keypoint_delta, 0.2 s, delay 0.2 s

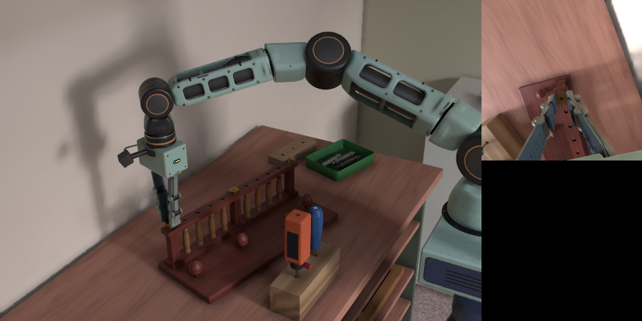R -189 779 1181, 0 100 0, -70 0 71, 22. Base. Camera 938, -2 48 88, 100 4 0

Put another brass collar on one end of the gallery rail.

R500511500509500491492500509 B500500500
